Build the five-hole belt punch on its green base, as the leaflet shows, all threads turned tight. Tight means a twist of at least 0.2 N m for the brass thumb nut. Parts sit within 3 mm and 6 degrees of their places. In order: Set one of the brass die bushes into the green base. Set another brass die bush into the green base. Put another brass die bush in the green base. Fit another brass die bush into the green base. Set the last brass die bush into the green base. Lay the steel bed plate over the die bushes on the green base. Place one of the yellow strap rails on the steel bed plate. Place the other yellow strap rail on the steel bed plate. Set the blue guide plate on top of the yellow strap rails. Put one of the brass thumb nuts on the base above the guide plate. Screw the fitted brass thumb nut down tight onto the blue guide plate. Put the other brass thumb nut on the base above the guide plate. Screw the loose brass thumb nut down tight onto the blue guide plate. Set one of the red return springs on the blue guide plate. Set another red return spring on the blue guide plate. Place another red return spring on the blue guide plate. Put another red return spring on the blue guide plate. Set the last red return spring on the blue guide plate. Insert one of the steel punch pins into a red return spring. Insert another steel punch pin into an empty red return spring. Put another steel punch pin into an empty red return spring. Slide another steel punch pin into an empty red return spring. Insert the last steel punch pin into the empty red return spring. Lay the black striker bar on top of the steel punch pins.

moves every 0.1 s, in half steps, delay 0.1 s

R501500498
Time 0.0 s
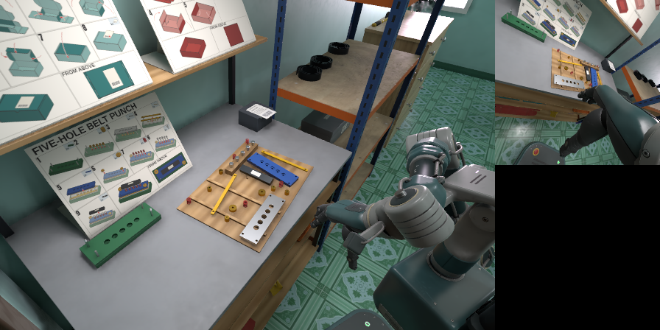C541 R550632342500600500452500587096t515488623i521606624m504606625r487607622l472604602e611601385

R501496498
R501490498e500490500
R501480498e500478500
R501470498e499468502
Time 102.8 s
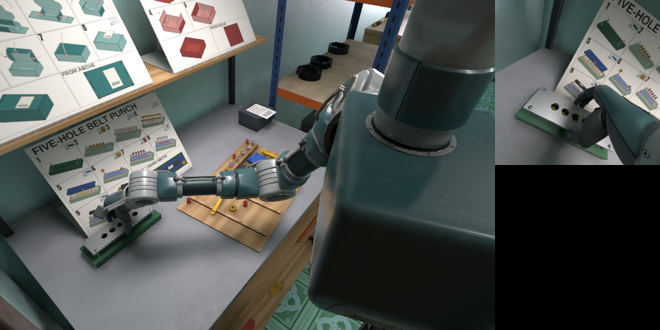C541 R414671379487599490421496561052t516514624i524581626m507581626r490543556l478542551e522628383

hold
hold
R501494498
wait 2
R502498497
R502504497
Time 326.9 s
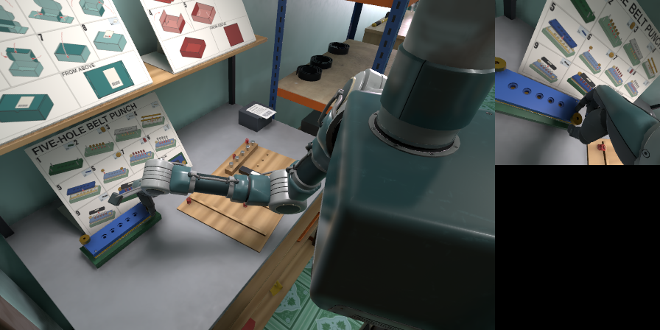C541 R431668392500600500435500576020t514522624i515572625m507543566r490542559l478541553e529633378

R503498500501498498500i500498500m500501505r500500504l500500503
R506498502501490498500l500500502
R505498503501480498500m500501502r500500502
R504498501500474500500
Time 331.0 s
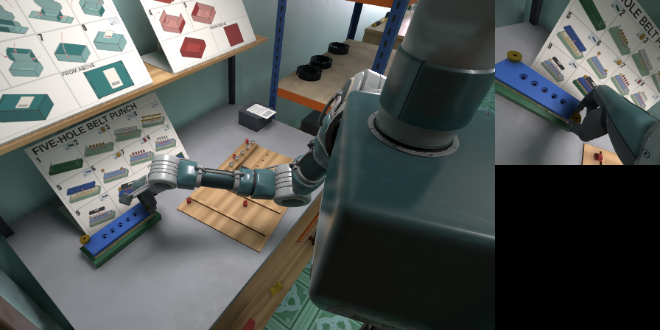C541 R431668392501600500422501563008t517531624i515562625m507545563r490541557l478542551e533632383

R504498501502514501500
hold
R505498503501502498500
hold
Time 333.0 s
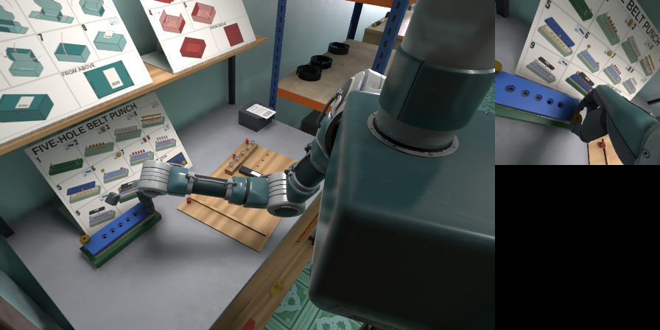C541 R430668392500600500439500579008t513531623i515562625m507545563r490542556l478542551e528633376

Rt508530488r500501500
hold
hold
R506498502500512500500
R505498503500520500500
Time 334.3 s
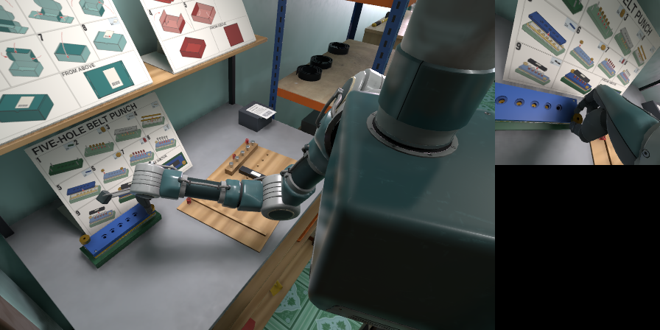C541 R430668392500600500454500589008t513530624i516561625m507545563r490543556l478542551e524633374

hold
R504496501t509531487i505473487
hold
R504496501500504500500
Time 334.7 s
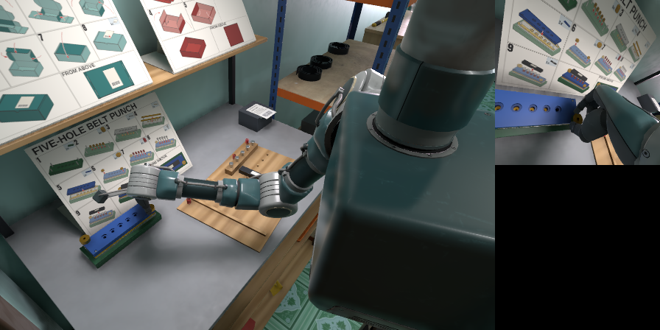C541 R430668393500600501460500591008t513530624i516561625m507545563r490543556l478542551e523632375

R502496501500512500500
R500496500500518500500e482492502
R500496500500514500500
Rt510531487i503473487
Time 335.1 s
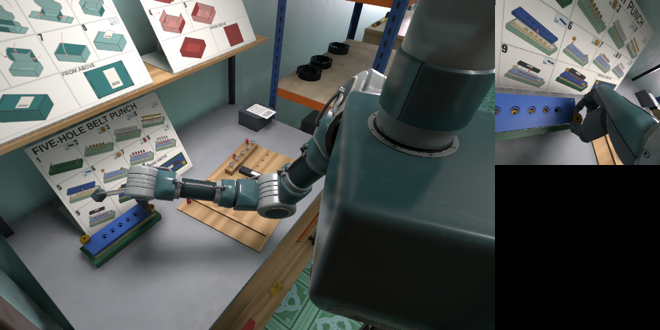C541 R430668393500600500466500594007t513530624i518560625m507545563r490543556l478542551e521632374

hold
Ri504474488
R505496493500500500500t496511495i504478489
Ri504478489
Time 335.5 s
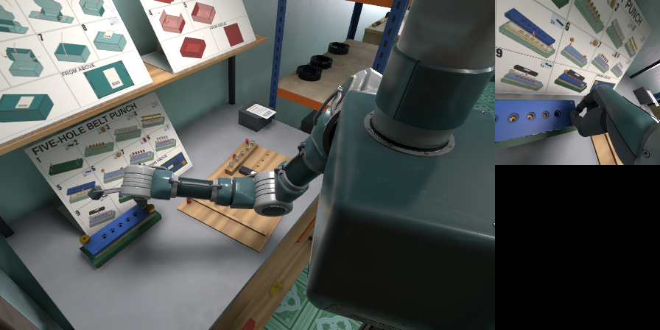C541 R429668393500600500468500595000t523549617i518553622m507545563r490543556l478542551e520631375

Rt496512494i505477488
Rt496513494i505476487
Ri505475487
Rt496511495i505476488
Rt494498500i502489495m500500502r500499502l501499502
Rt492479505i499509501m500500505r500499504l501497504
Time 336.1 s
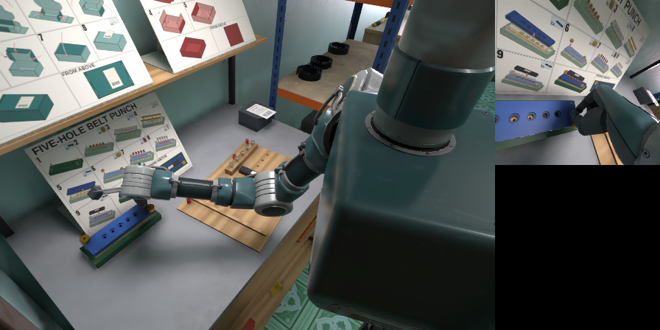C541 R429667393499600500469499595000t523550618i517554624m507545563r490543556l478542551e520631374

Rt492469505i498521502m500499510r500499506l501498507
R505500496t494468504i498523502r500499504
Rt493472502
Rt498492500i500504500r500500502l500500502
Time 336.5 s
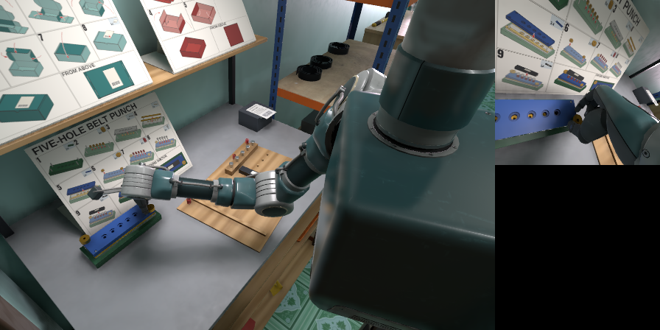C541 R430667393500600500469500595019t517524623i515572626m507544572r490541562l479539558e520631374

Rt500501501i500499500m500499502
Rt501505501r500500502
Rr500500502
Rt500502500i500499500
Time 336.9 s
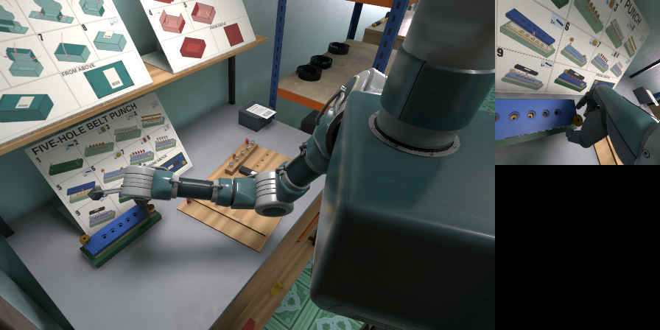C541 R429667393500600500468500595028t515517624i515576626m507543574r490541564l479539559e520631374

Rt500502500r500499501
Rt500501500
R504500498500496500500t500502500i500498499
R508500499501484498500t500504500i501493499m500500499
R512500501501472498500t499500500i500499500m500501500
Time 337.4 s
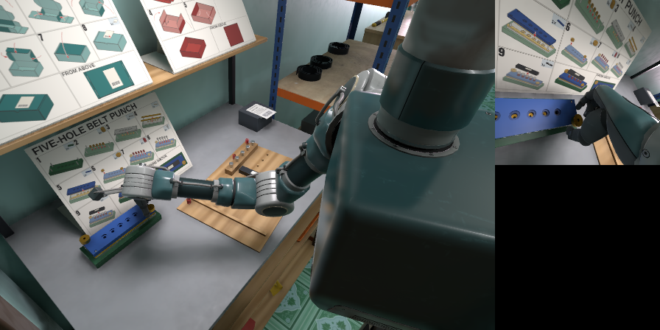C541 R429667393500600500467500595025t515519624i515574626m507543575r490540566l479539559e520631374

R512500501500468500500t499500500
R508500499500466500500i500502500
R504500498500466500500
R504500498500466500500
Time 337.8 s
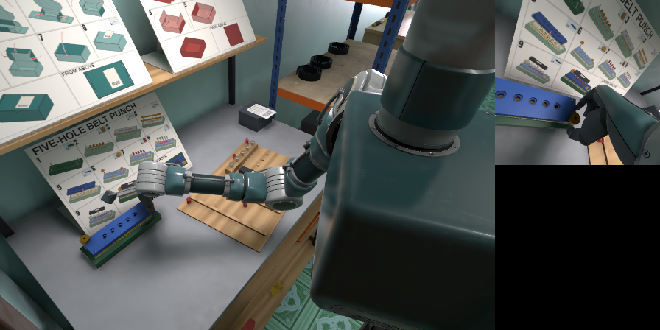C541 R431668393501600501445500583023t515520624i515573625m507544574r490540566l479539559e526631380

R506500499500468500500
R507500497500472500500
R505500496500484500500
hold
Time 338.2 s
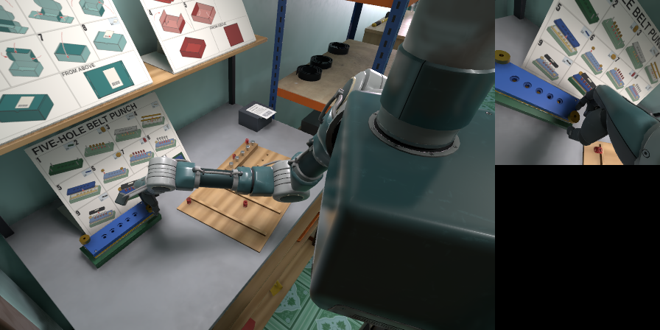C541 R432668393501600501429500571023t515520624i515573625m507544574r490540566l479539559e531630385

hold
hold
hold
R497496498500502500500t501504500i500497500
R492496497500504500500t501505500i500496500
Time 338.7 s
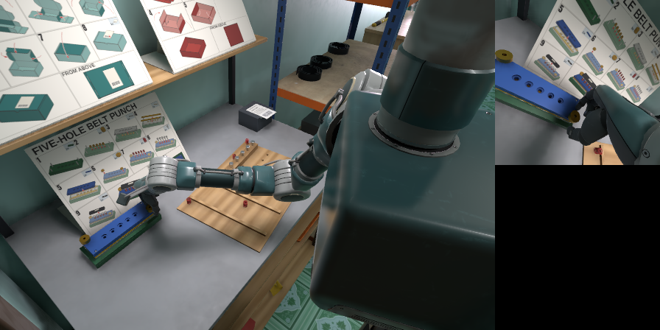C541 R432668393501600501428500569023t515520624i515573625m507544574r490540566l479539559e532630386

Rt500505500
Rt500504500i500496500
Rt500504500i500496500
Rt500499500i500496500
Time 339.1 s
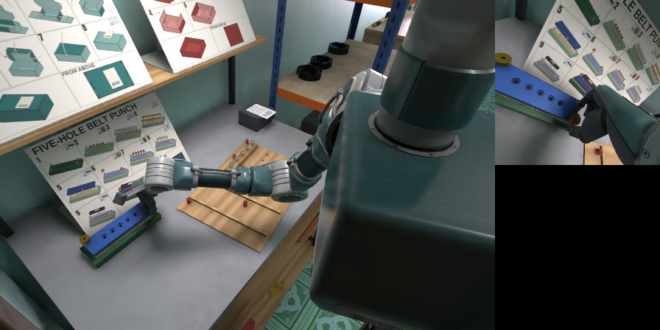C541 R431668393501600501429500570016t515526624i515569625m507544574r490540566l479539559e530630385

Ri500496500
Ri500496500
R501498498500502500500i500496500
R502498497500508500500t500506499i500496499
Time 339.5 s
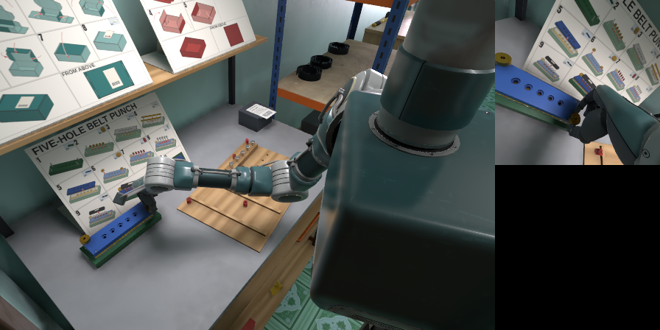C541 R431668393501600501429500570014t515525624i516564625m507544574r490540566l479539559e530630385

R502498497500516500500t501516496i502487495m500500497r500501498l500500498
R502498497500518500500i502486495r500500497l501500497
R501498498500518500500m500500497
R501498498500512500500t502515496i502484495m500500497r500500497l501501497
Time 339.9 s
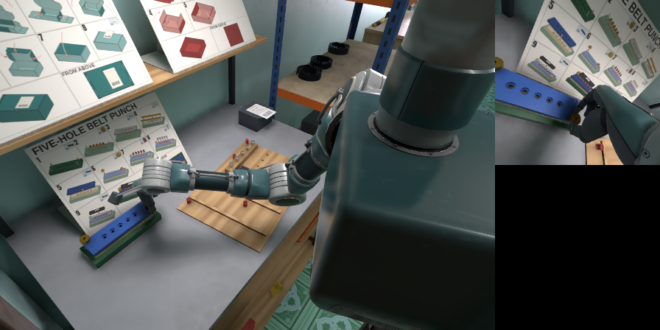C541 R431668393501600500437500577010t514528624i516562625m507544572r491540563l479539557e529631383

Rt503518495i503481494m500500497r500500497
Rt504521494i503479492m500500497l500500498
Rt505525492i504476490m500500497r499500497l500500498
Rt505529489i505472487m500500497l500500498
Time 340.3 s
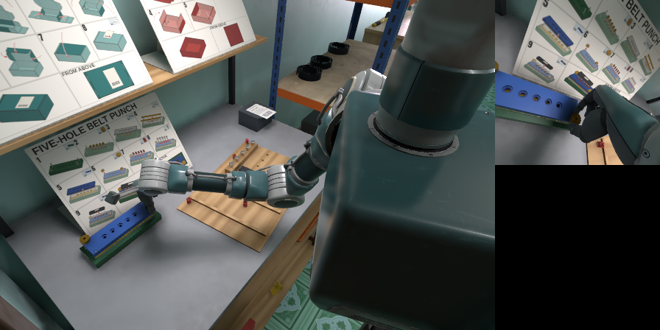C541 R431668393501600500440500580010t514528624i516561625m507544568r491540560l479540554e528631381

R504498498500508500500t505530488i505471486m500500497r500501497l500501498
R504498498500516500500t505530488m500500497r500501498l500501498
R503498500500520500500m500500497
R503498500500518500500e486498492
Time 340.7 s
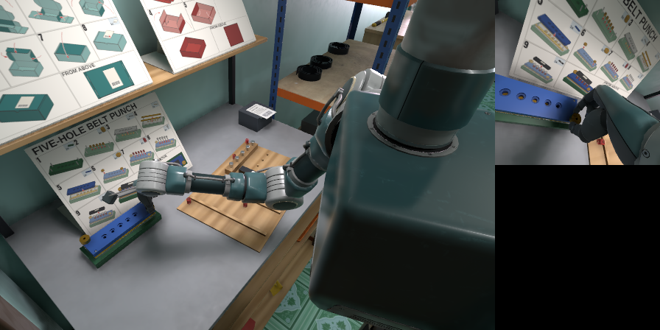C541 R431668393501600500445501584008t514530624i517561625m507544564r490541557l479541552e527631380

R503498500501512498500m500501499r500501499l500501499
hold
hold
R504498501500510500500t508529488r499502499
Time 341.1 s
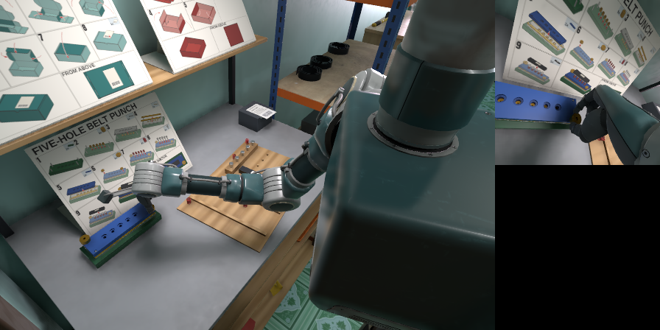C541 R431668393501600500451501587009t513529624i517561625m507545563r490542556l478542551e525631379

R504498501500518500500
R504498501500516500500
hold
hold
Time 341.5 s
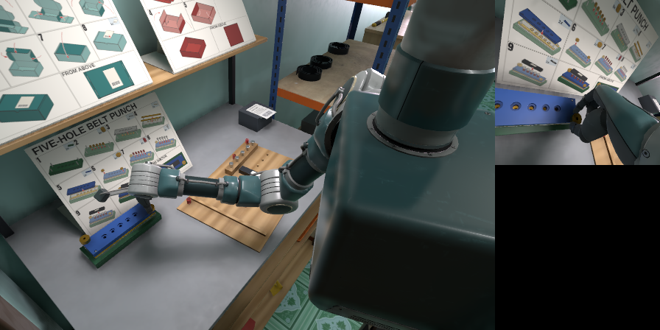C541 R430668393501600500459501591008t513530624i517561625m507545563r490543556l478542551e523631377

R504498501503506500500t509529488i503472486
R504498501503512500500
hold
R504498501
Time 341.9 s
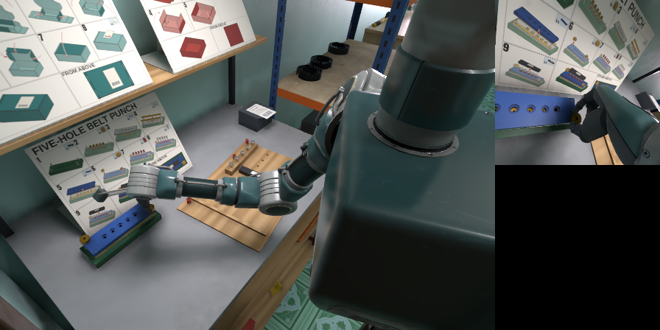C541 R431668393501600500463500593008t513530624i519561625m507545563r490543556l478542551e523631376

R504498501500502500500t510529488i502472486
hold
R504498501500504500500
R506498502501508498500t510529488i503473487
R506498502501512498500
hold
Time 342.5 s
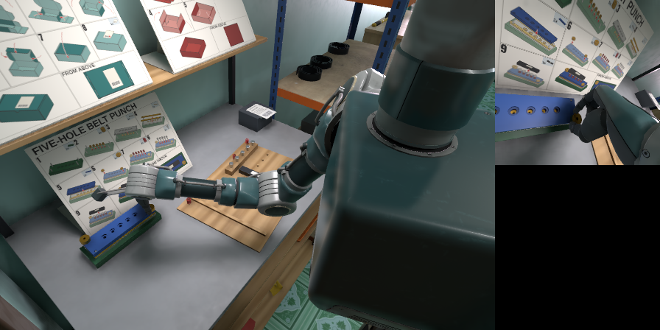C541 R430668393501600500465500594008t515530624i517561625m507545563r490543556l478542551e522631375

R506498499500506500500
hold
hold
R506498499501508498500e494496505
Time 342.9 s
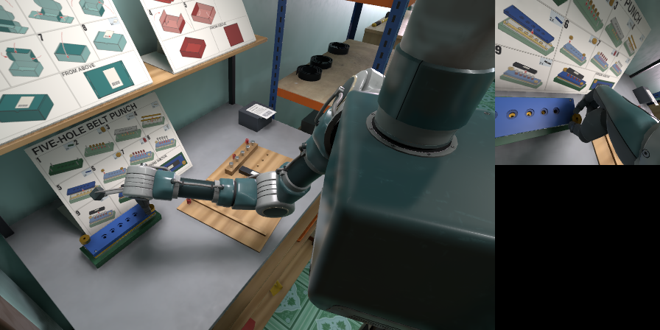C541 R430668393500600500468500595009t515530624i517561625m507545563r490543556l478542551e521631374

R506498499501512498500e490494508
R507498500500510500500
hold
hold
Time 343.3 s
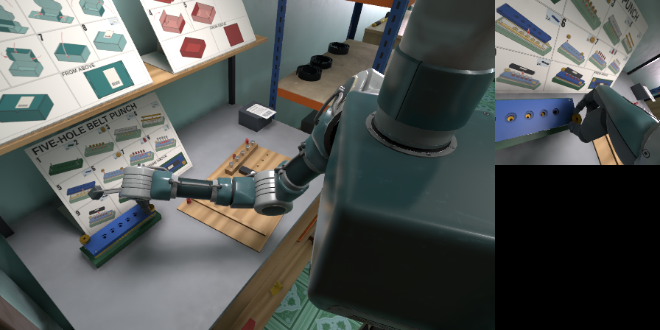C541 R430668393501600500473500596009t515529624i517561625m507545563r490543556l478542551e520631375

R507498500501510498500
R507498500501514498500
R508498499501512498500
hold
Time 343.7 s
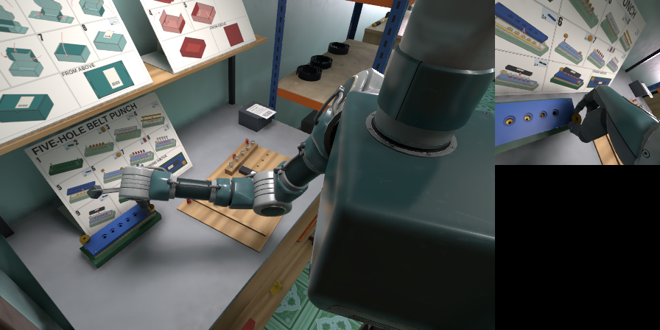C541 R430668393500600500476500597009t515529624i517561625m507545563r490543556l478542551e519631374

R504498498
hold
Rt505523492i504479492
Rt502508498i501493498
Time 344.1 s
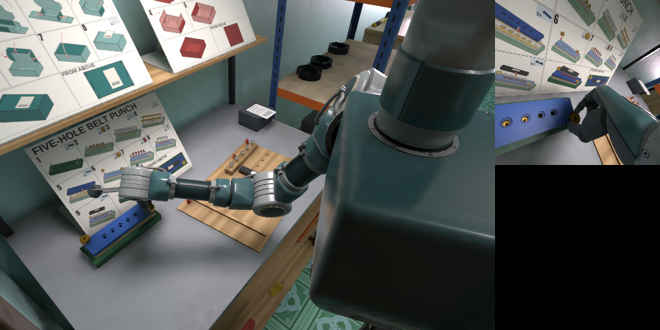C541 R431668394501600501480500598010t518529624i516561625m507545563r490543556l478542551e519631374

Rt500499500i499500500
Rt500499500i498501500
Rt500499500i499501500
Rt501498500i500502500
Rt500495500i499505500m500499502r500499501l500499501
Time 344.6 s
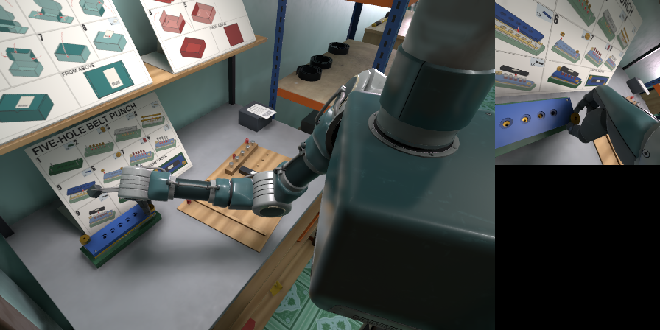C541 R431668393501600501480500598013t517526624i516564625m507545563r490543556l478542551e518631374

Rt499494500i500508500m500499505r500499502
Rt498496500m500500506r500498506l500499504
Ri500503500m499500506r500499504l501498506
Rt498500500m499500505r500499507
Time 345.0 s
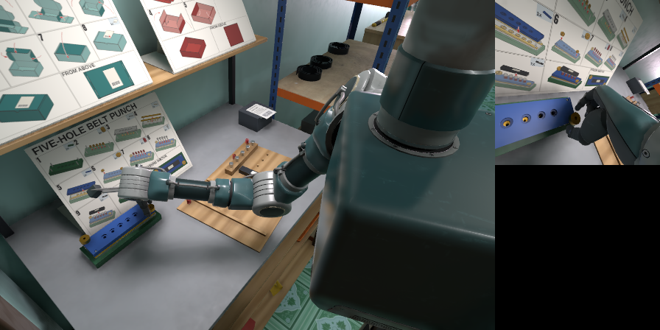C541 R431668393501600501480500598022t517521624i516571625m507544567r490542558l478541552e518631374

Rm500499505l500500503
Rr500499503l500500502
Rr500500502
hold
R501498498500498500500l501500501
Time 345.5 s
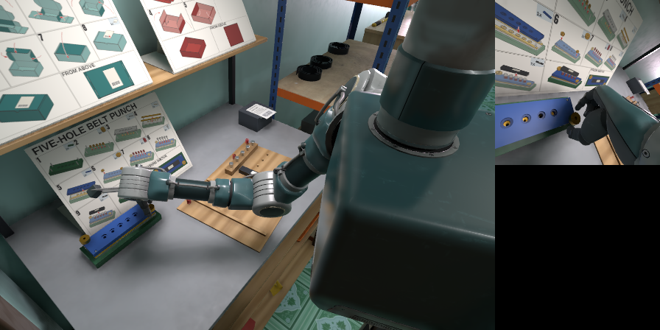C541 R431668393501600501480500598022t515521624i515572625m507543574r490540565l478540558e518631374

R501498498500484500500
R501500498500470500500
R503500500499462502500
R502498497499460502500
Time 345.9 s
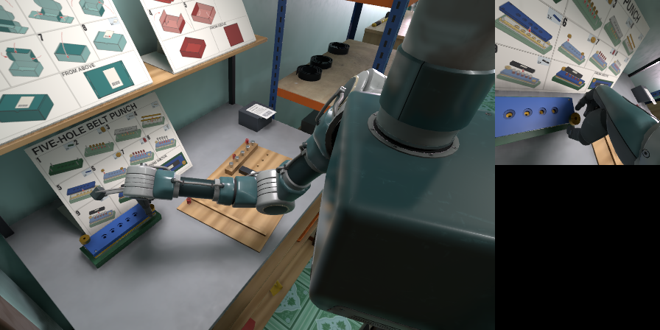C541 R431668393501600500466500594022t515521624i515572625m507543574r490541566l479540559e521631376

R502498497500460500500
R501498498500462500500
R501498498499462502500e527490538
R502500497499460502500
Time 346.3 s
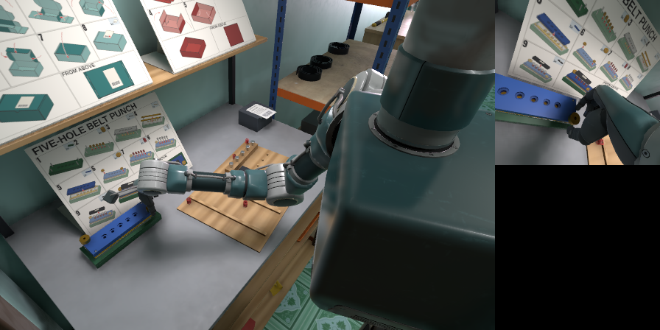C541 R431668393501600500441501581022t515521624i515572625m507543574r490541566l479540559e527631382

R501500498499460502500
R501500498500462500500
R501498498500462500500
R502498497499466502500
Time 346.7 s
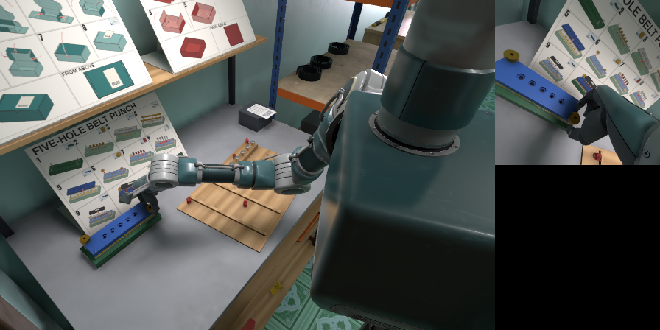C541 R431668393501600500420501560022t515521624i515572625m507543574r490541566l479540559e532628389

R502498497499478502500
hold
R501498498
hold
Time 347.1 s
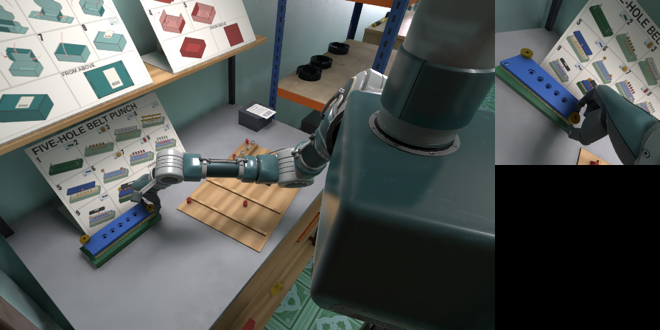C541 R432668393501600499413501549022t515521624i515572625m507543574r490541566l479540559e535626394

Rt500503500i500498500
Rt500505500i500495500
R501500498500502500500t500505500
Rt500504500i500495500
Rt500504500i500495500
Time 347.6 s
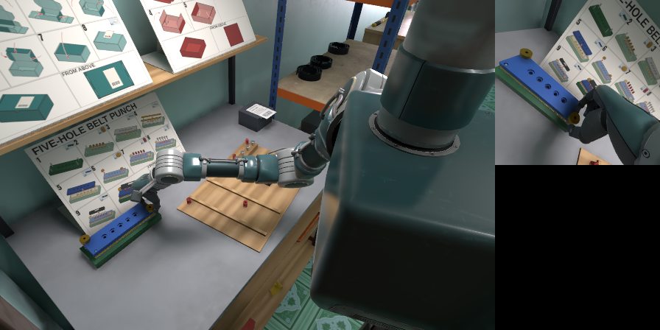C541 R432668393501600499413501550016t515525624i516568625m507543574r490541566l479540559e535626394

Rt500504500i500495500
Rt500499500i500495500
R500498497t500505499i500495499
Rt501518495i502483494m500500498r500500498l500500498
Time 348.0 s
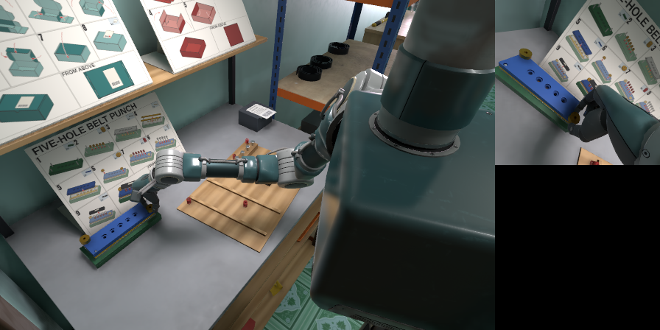C541 R431668393501600499413501550012t515526625i515563626m507543574r490541566l479540559e535626393

Rt503530489i505474488m500500497r500500497
R502498497t504533487i506471486m500500497l501500497
R502498497502504501500t504533486i506470486m500500497r500500497
R502498497502512501500m500500497r500500497l501501498
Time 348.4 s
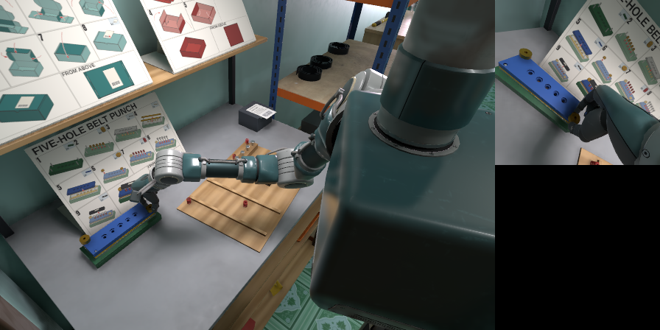C541 R431668393501600499414501550009t515529624i515561625m507544571r490540563l479540557e535626393

R501498496500518500500m500500497l500500498
R500498497500518500500t504532487m500500497r500500497l500500498
R500498497500514500500
R501498498t506532487m500500497r500501497l500501498
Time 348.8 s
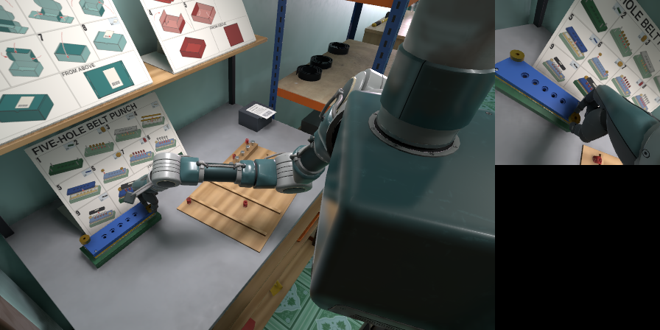C541 R431668393500600500419500559008t513529624i515562625m507544568r490540561l479540554e533628390

hold
Rm500500497r500501498l500501498
hold
R501498498500506500500
R501498498500512500500t508532487m500501499r500501499l500501499
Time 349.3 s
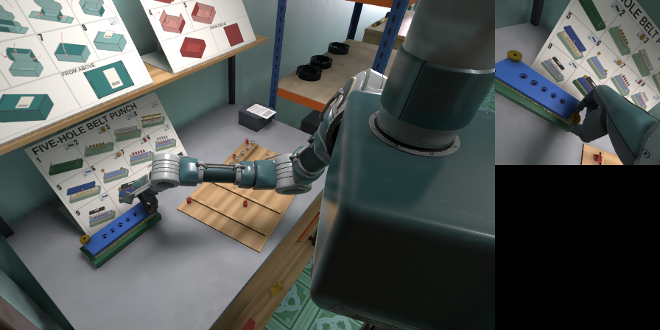C541 R431668393500600499421500561008t512529624i515562625m507544564r490541557l478541552e533628390

R500498497500518500500
R500498497501520498500
R501498498501516498500
R501498498
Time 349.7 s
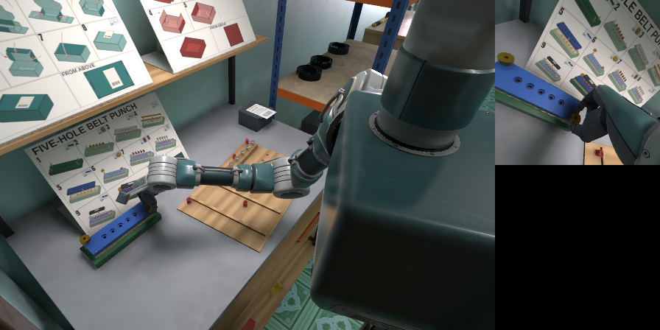C541 R431668393500600499428501570009t511529624i516561625m507545563r490542556l478542551e531629387

Rt511532487r499501499
hold
hold
R501498498500512500500t512532487i505471486
R500498497500522500500
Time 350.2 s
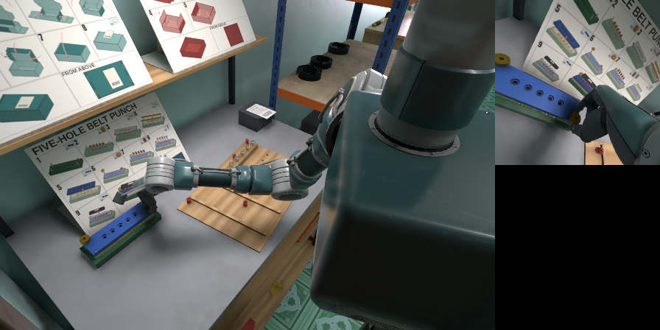C541 R431668393501600500430501572009t511529624i516561625m507545563r489543556l478542551e530630386

R500498497502518501500
Rt514532486
R502498497500502500500
hold
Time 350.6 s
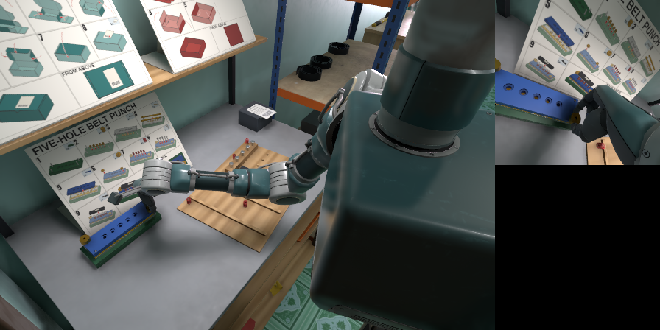C541 R431668393500600500438500578008t510530624i517561625m507545563r489543556l478542551e529630383

R500498497500504500500
R500498497500514500500t516533486e488498496
R500498497500522500500
R500498497500516500500
hold
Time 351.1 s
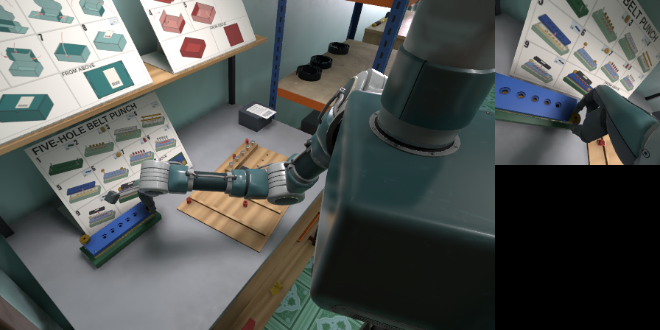C541 R431668393500600500443500582009t510529624i517561625m507545563r489543556l478542551e527630382

Rt518533486
hold
R501498496500504500500t519534486i504472487
R501498496500510500500
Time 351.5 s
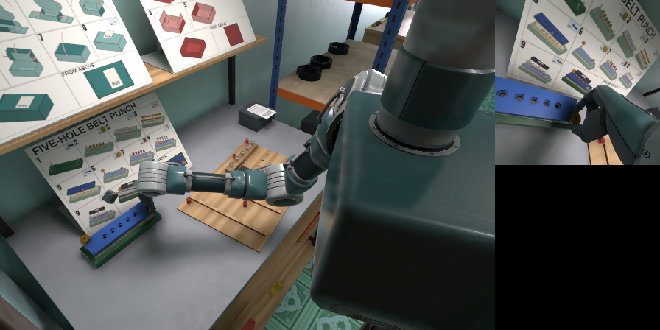C541 R431668393500600500446500584009t509529624i517561625m507545563r489543556l478542551e527630382

R501498496500516500500t520534485
hold
R502498497500506500500i505473488
hold
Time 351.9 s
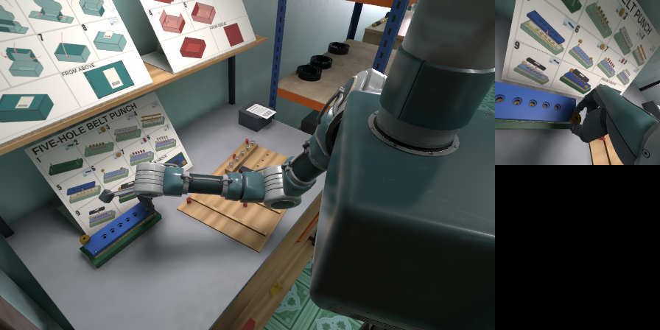C541 R431668393500600500452500588009t511529624i515561625m507545563r489543556l478542551e525631380

hold
R500498497500510500500t518534485i504472487
R500498497500516500500
R500498497500514500500
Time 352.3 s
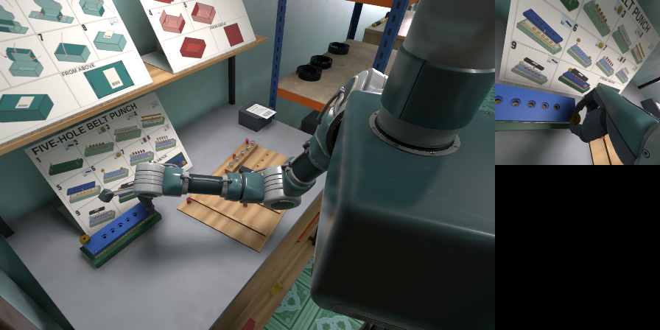C541 R431668393500600500455500590009t512529624i517561625m507545563r489543556l478542551e525631380

hold
Rt506527487i504471486
Rt490505499i505473487
Rt489500502
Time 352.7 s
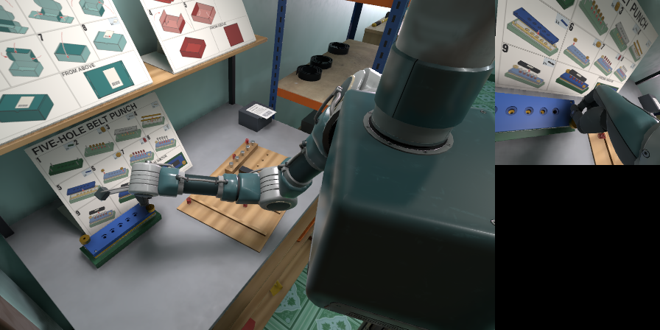C541 R430668394500600500460500591000t530559612i517554623m507545563r489543556l478542551e523631378

Rt491501501
R509498487t492503500i505473486
hold
Ri506472485
Rt491498502i504477490m500501498r500501498l500500499
Rt491490505i502485495m500501497l500501498
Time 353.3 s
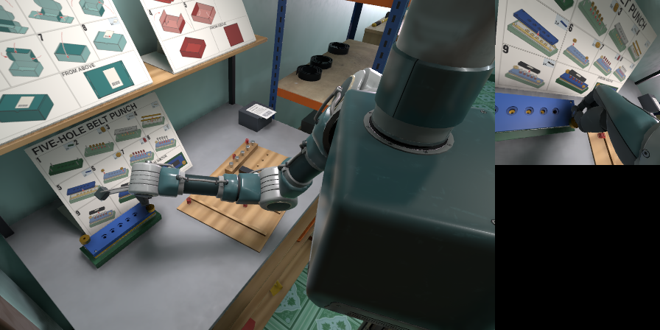C541 R430668394499600500460500592000t526559614i516555625m507545563r489543556l478542551e523631378

Rt490482507i500494499r500501498
Rt491479507i500498500r500501499
R507500493t491479506i499500500m499500502r500500501l500499501
R509500494t492476506i499506500m499497505r500498504l502497504
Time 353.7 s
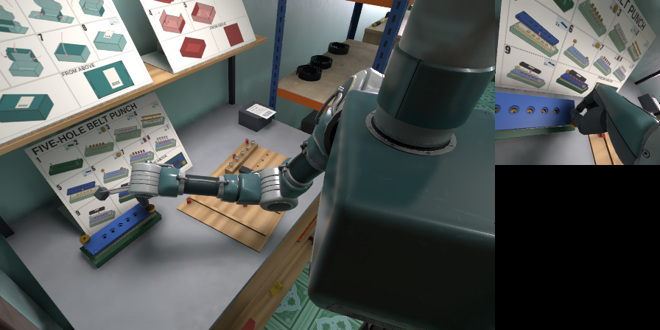C541 R430667393499600500460500592000t524552617i516559627m507546560r490544554l477543549e523631378

R509498494t492472506i499514500m500498510r500497511l502497506
R509496494t492473506m500499508l501497509
R505494496t494477504m500500505r500499506
R501486498t498491501m500500502r500500502
